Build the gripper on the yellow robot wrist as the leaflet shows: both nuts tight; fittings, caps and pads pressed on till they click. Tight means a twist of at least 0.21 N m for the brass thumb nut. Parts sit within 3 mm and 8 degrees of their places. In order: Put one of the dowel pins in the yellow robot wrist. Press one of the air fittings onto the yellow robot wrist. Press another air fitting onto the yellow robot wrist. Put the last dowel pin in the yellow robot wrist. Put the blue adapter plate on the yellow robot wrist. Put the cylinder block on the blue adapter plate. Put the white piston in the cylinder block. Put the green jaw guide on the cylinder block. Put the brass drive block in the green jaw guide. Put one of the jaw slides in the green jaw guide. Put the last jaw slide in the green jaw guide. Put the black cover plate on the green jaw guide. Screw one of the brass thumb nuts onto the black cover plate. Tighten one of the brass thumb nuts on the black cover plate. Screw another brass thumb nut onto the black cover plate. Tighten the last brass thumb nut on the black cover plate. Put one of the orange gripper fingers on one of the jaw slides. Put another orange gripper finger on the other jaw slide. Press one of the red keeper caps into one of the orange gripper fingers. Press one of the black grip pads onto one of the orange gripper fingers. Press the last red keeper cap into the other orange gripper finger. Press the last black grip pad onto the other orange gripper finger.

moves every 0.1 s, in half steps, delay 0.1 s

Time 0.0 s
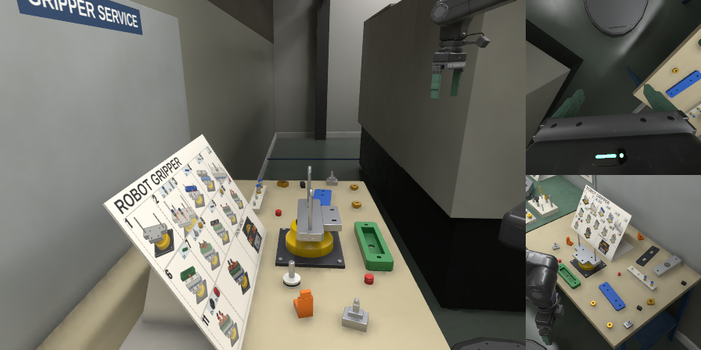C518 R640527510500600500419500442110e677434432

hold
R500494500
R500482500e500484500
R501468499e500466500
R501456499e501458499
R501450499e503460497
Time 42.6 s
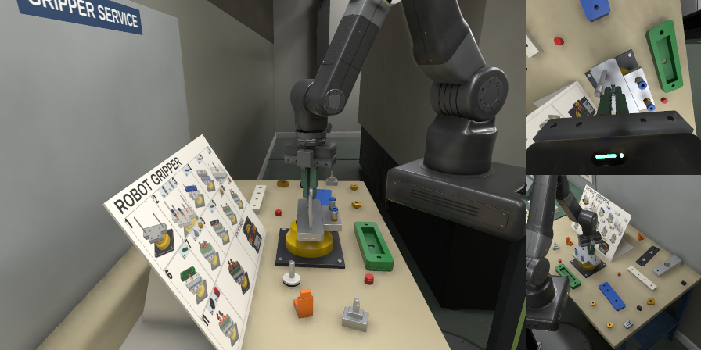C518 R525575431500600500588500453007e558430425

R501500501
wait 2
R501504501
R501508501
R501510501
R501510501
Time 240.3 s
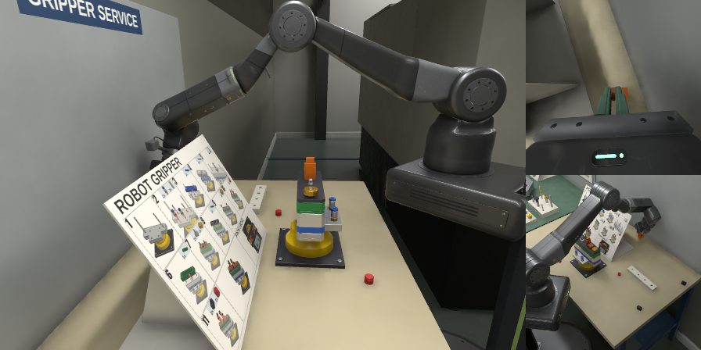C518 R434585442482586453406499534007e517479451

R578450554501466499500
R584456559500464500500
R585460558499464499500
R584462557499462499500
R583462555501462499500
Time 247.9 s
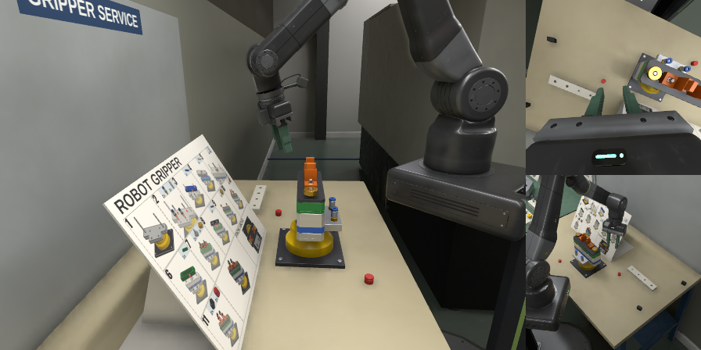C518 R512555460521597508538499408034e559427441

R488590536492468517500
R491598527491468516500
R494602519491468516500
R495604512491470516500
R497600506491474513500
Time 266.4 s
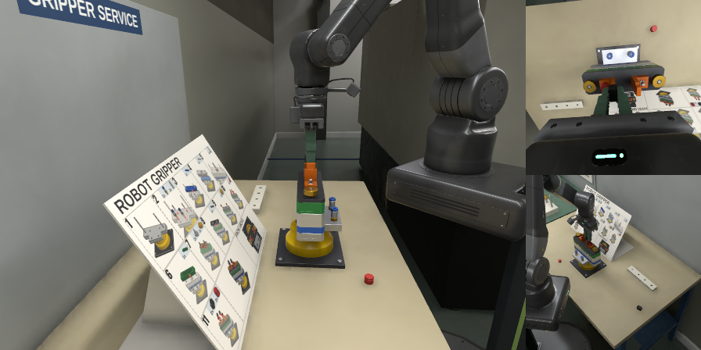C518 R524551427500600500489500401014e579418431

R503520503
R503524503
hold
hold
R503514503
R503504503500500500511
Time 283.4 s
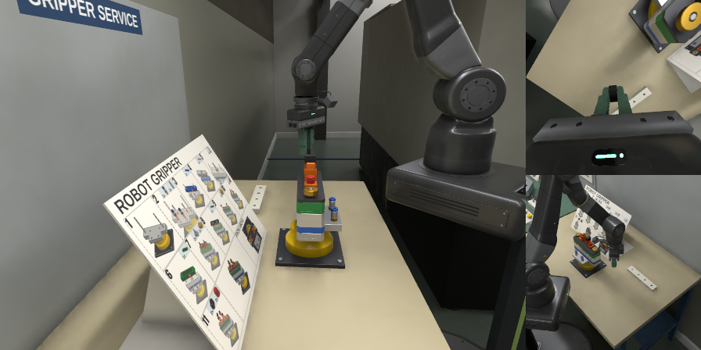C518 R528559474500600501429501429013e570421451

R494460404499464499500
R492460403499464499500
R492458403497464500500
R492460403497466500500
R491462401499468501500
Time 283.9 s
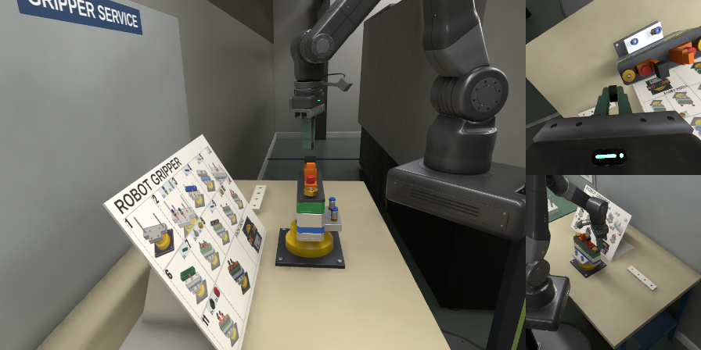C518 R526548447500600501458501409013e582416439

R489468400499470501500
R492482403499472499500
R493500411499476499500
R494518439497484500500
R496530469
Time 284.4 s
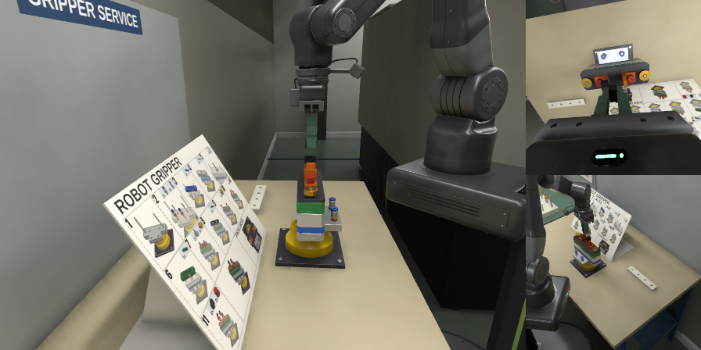C518 R524542420500600501485501401013e586415430

R498522490
R501508499500500500500
R501500501
hold
hold
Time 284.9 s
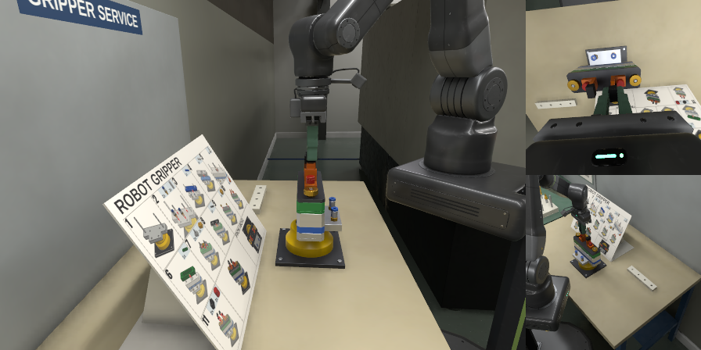C518 R523546416500600500488500401014e582417427

hold
R500500503
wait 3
R503502503
R500506503
R500510503
R501510501
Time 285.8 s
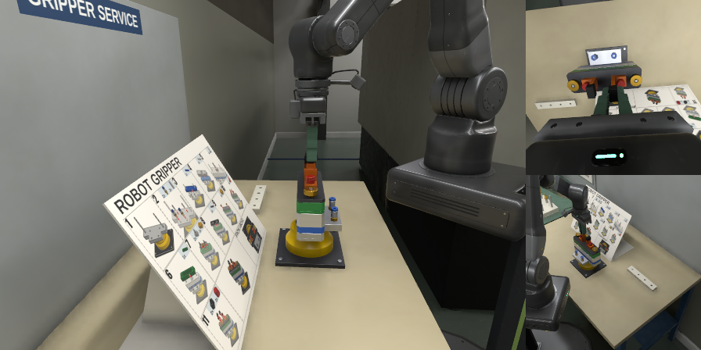C518 R523547416500600500488500401014e581417427

R501510501
R501510501
R501510501
R501510501
R501506501
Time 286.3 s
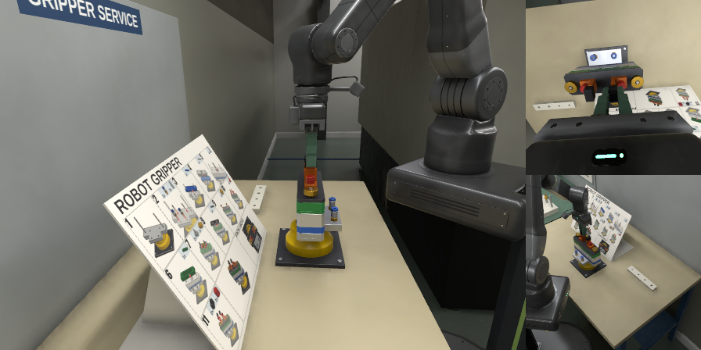C518 R523550416500600500488500401014e579418426

hold
hold
R501506501
R501514501
R501518501
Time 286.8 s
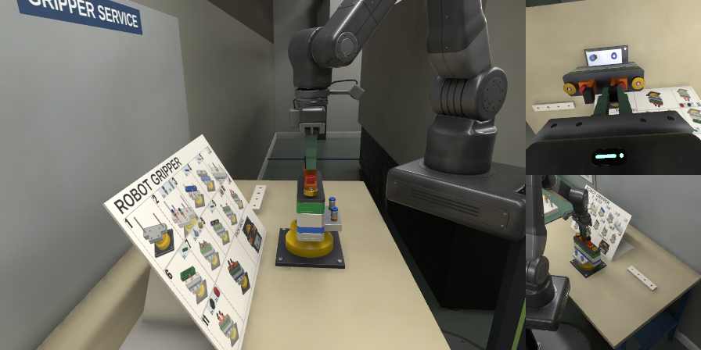C518 R523551416500600500488500401014e578419425

R501524501
hold
R501524501500500500500
hold
hold
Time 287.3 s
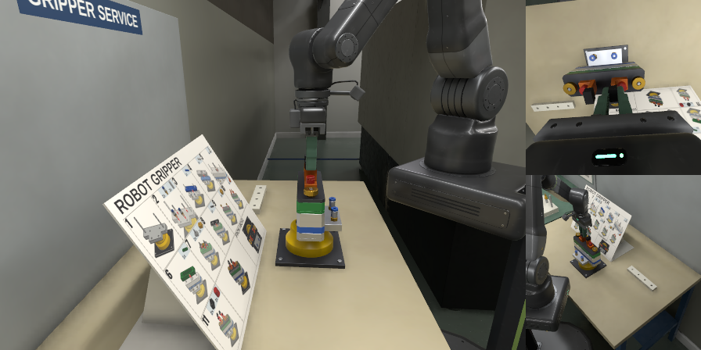C518 R523552416499600500488499401014e578419425

R501512499
R501504499501500499511
R501502501
hold
hold
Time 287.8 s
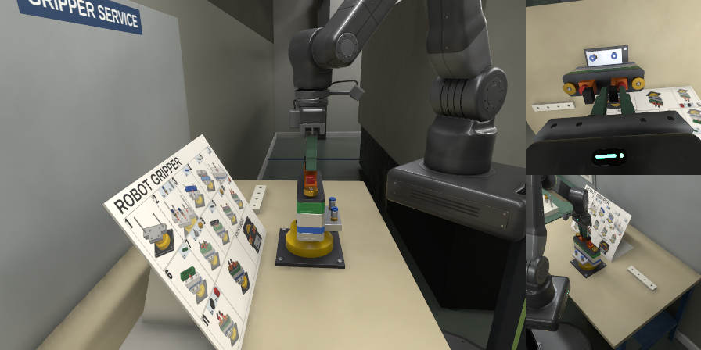C518 R523552416500600500488500401025e578419425

R501496501
R501482501
R501464501
R509442503
R517426505
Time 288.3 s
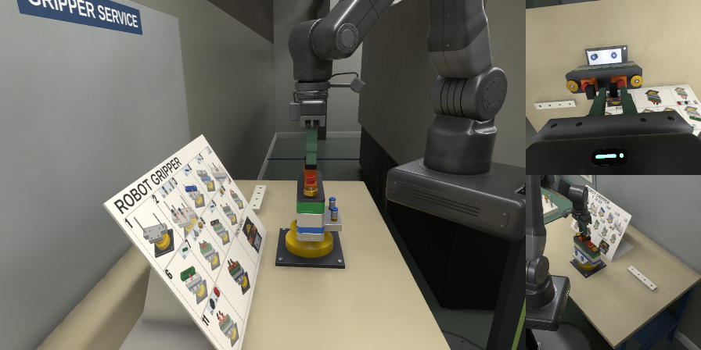C518 R523546416500600500488500401025e581418427

R530426512
R537436513500500500540
R531456510500500500540
R521474506500500500540
R510488504499500499540
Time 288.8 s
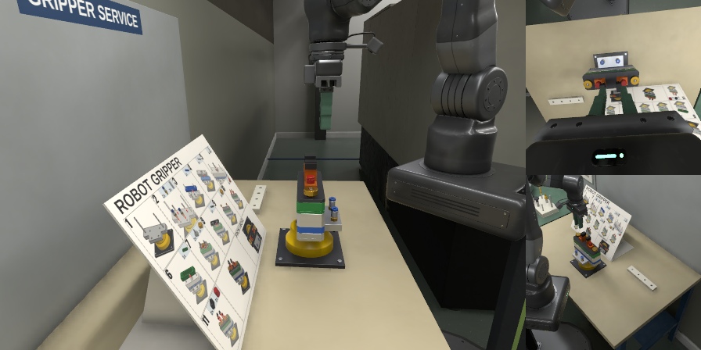C518 R531530418499600500488500401031e599412435

R503496503499500499540
R500500503500500500540
R501500501500500500540
R501500501500500500526
hold
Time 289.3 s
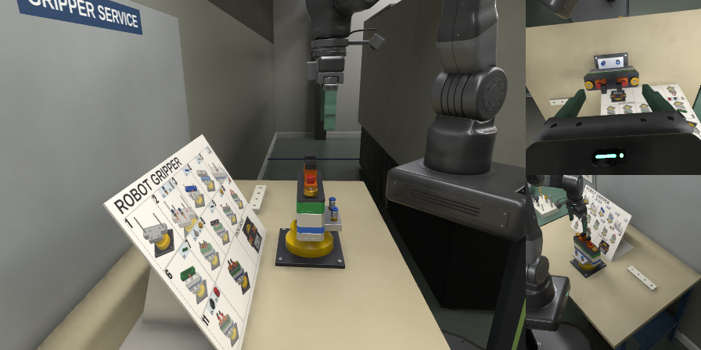C518 R531529418500600499488499401110e601411436

hold
hold
hold
hold
hold
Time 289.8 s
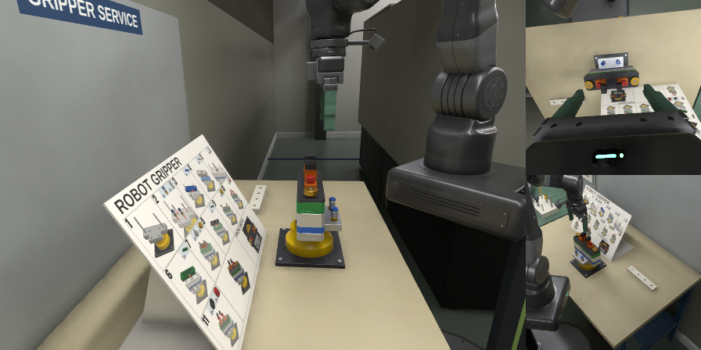C518 R531529419500600500488500401110e600411436

hold
hold
hold
hold
hold
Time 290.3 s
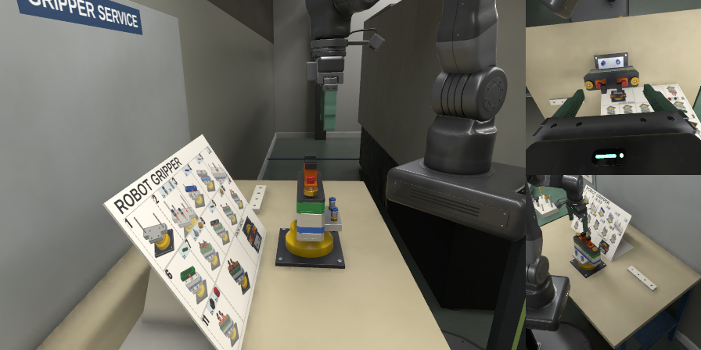C518 R531529419500600500488500401110e600411436

done
